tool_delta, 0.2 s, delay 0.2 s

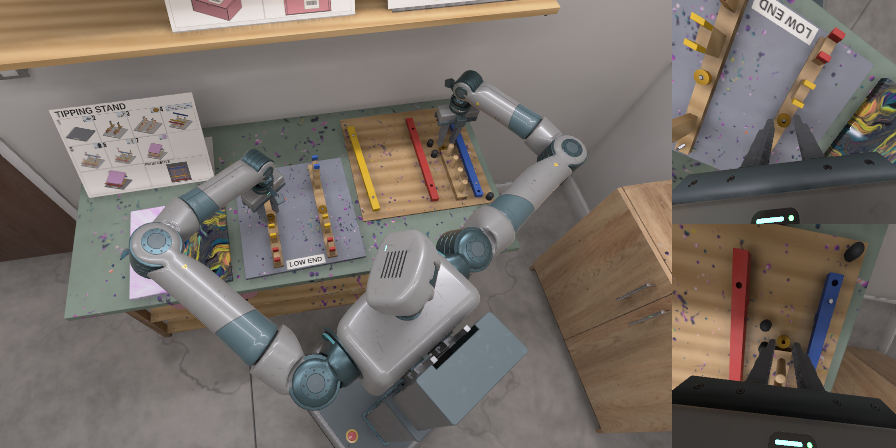R 406 1170 943, 0 100 0, 98 0 19, 33. L -191 1156 638, 0 100 0, -65 0 -76, 37. Base. Camera 1228, 1 89 46, 100 -1 0

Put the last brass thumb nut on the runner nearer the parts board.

R500499505500500507500 L500500500500500500500
